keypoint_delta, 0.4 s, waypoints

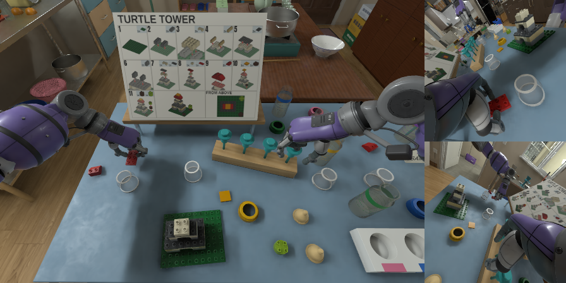R 200 387 254, 0 100 0, -94 0 34, 26, tips 16 19 124, 15 75 125, 7 43 74, -10 40 66. L -258 517 342, -1 100 1, -100 -1 3, 15, tips 18 -25 107, 18 -67 108, 6 -44 66, -10 -42 59. Base. Head 0 52. Camera 1314, 0 79 62, 100 0 0

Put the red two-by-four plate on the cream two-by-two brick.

R500500500504500498495500501t500500500i500500500m500500499r500500499 L502481501516500495485499499t501487495i502513494m500500499r500500498 B500500500 E499499
